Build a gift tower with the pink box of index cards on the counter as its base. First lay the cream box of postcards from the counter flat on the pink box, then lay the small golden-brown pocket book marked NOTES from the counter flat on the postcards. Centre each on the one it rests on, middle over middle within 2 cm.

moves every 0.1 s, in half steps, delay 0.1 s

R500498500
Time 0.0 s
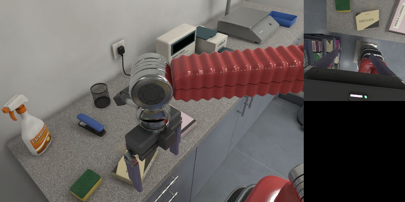C542 R497632331500600500569500572128

R493502513500508500500
R484510530500520500500
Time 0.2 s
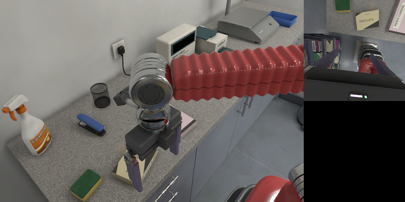C542 R497632332500600500570500571128

R477518547500532500500
R473522555500536500500
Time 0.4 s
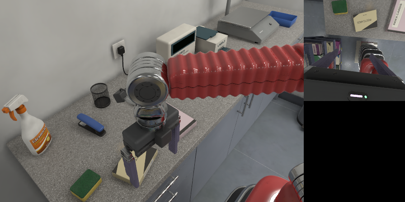C542 R494634336500600500577500563128

R472526557500538500500
R472526557500538500500
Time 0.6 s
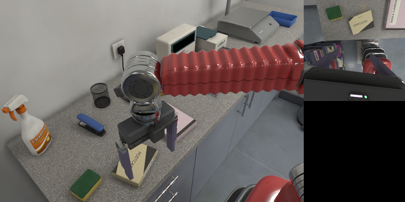C542 R492637342501600500585500553128

R472528557501540502500
R472528557503540501500
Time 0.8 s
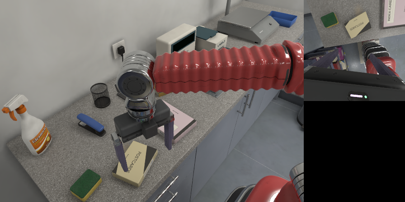C542 R489640348500600499592500540128

R474530556502540499500
R473532555500538500500
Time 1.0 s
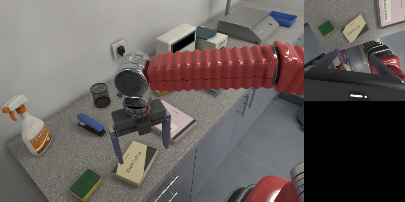C542 R486643353501600500596500527128

R472536553501538502500
R474536552503538501500
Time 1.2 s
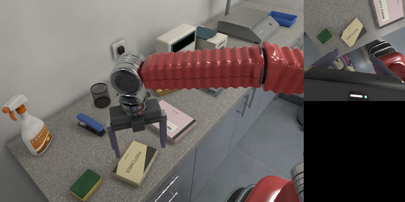C542 R483647359500600499599500514128

R474538552502538499500
R477542547500538500500
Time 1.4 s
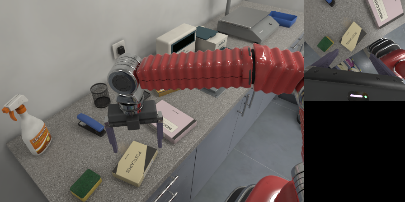C542 R481651364501600500600499500128

R478548545501538502500
R479550540501538502500
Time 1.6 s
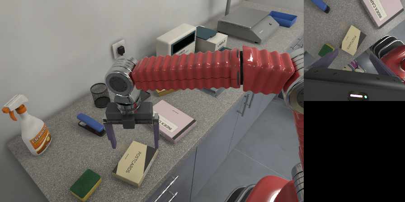C542 R479656369500600500599500487128

R482554535500538500500
R486556528500538500500
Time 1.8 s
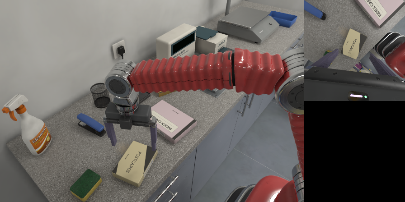C542 R477661373500600499596499474128

R490552520503534501500
R495546512503526501500
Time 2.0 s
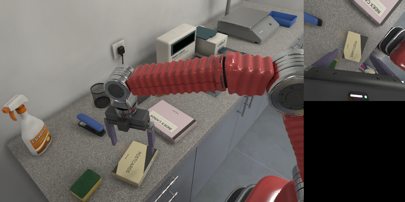C542 R476667375500600500592500462128

R499530504500516500500
R501516502500508500500
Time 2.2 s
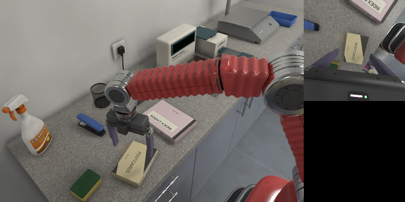C542 R476671375500600500590500456128

hold
R499500498
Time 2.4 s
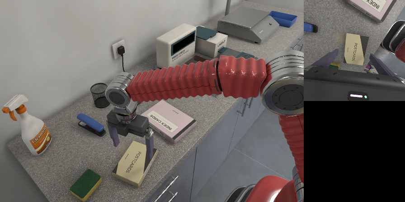C542 R475672376500600500589500455128

hold
hold
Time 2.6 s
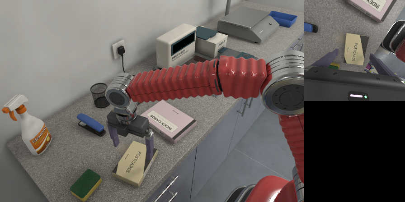C542 R475672375500600500589500455128

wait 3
R502496499
R502494499
hold
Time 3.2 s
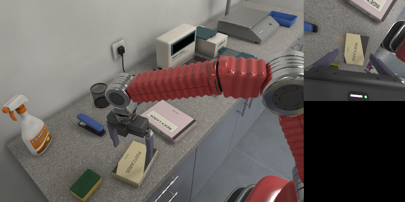C542 R475672375500600500589500455128

hold
hold
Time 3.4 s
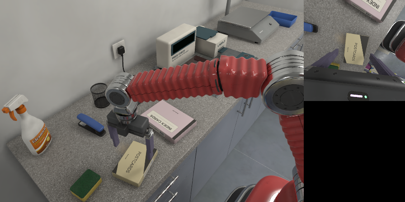C542 R475671375500600500589500455128

R507518496
R512536492
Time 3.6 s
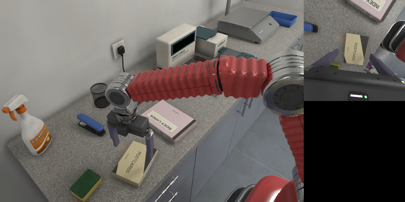C542 R476672375500600500589500455128

R512550492
R506550494
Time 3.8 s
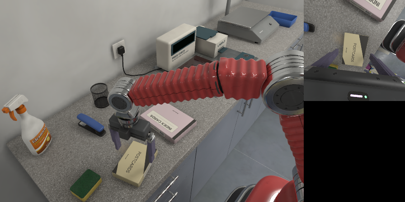C542 R477678374500600500589500455128

R503548497
R502540499499500503500
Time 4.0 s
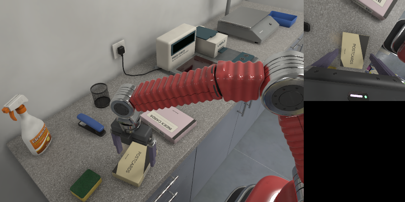C542 R477683374500600500589500455128

R502530499
R500520500
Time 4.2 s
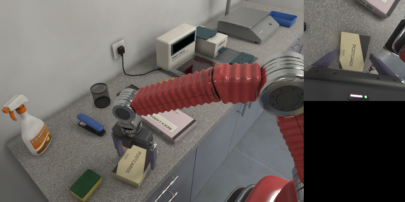C542 R478686374499600500589500455128

R500510500
hold
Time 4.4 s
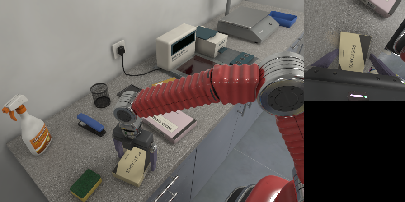C542 R477688374499600500589500455128

hold
R499498498500500500477
hold
